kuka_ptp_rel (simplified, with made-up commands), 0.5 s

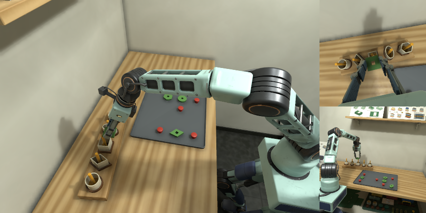R joints -26 43 -41 74 -139 -49 -30, 737 36 995, 44 6 -89, 13 -99 0, 45. Torso joints 302. Base. Camera 454 461 1606, 13 -69 -71, -98 -20 1

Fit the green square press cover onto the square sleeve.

PTP_REL {A1 3.12, A2 6.40, A3 0.85, A4 -9.34, A5 1.24, A6 -2.38, A7 2.26}
GRIP(35.7)
